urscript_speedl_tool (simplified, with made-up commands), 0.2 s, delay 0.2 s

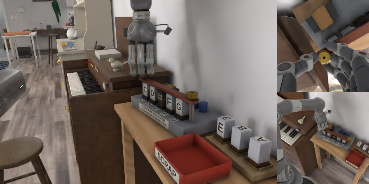R 10 194 833, 0 100 0, -15 0 -99, 24, tips 0 -22 175, 30 16 176, 0 26 178, -30 18 176. Camera 1130, -1 32 95, 100 4 0

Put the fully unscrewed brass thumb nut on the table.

speedl(in_tool([-0.003, -0.002, 0.000, -0.01, 0.01, -1.91]), a=5)
rq_move(240)
set_thumb([0.000, 0.000, 0.000])
set_index([0.000, 0.000, 0.000])
set_middle([0.000, -0.009, -0.003])
set_ring([0.000, 0.000, 0.000])
